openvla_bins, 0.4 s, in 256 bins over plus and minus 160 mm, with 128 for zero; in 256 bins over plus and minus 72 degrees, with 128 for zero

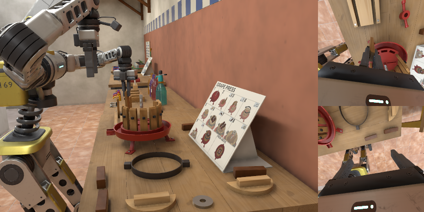R -206 -107 842, 3 98 22, 14 21 -97, 110. L -163 -61 1377, 3 97 23, 97 2 -23, 11. Base. Camera 445, -3 -98 -22

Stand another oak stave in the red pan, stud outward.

128 128 128 128 128 128 255 131 142 59 128 139 130 0 128 128 128
